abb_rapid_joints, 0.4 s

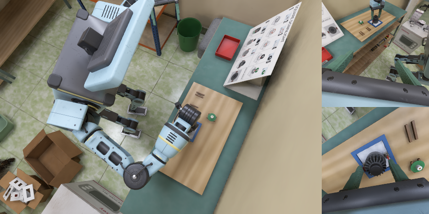R joints 118 32 -82 98 -93 96 96, 528 -135 67, 1 0 -100, 51 86 0, 66. L joints 23 66 54 132 -52 91 -29, 325 328 252, 30 -74 -60, -95 -31 -9, 110. Torso joints 329. Base. Camera 530 -347 1025, -16 28 -95, 97 22 -10
T_ROB_R: MoveAbsJ [118.0,31.9,-81.9,98.4,-93.3,96.1,96.5], vmax, fine, tool0;
T_ROB_R: g_MoveTo 66.1;
T_ROB_L: MoveAbsJ [23.4,65.7,53.6,131.8,-52.3,90.8,-29.1], vmax, fine, tool0;
T_ROB_L: g_MoveTo 110.0;
Set_torso [329.4];
Set_base [0.0,0.0,0.0];

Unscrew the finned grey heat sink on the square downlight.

T_ROB_R: MoveAbsJ [117.8,31.8,-82.0,98.3,-93.4,96.0,96.3], vmax, fine, tool0;
T_ROB_R: g_MoveTo 40.0;
Set_base [-0.1,-0.2,0.0];
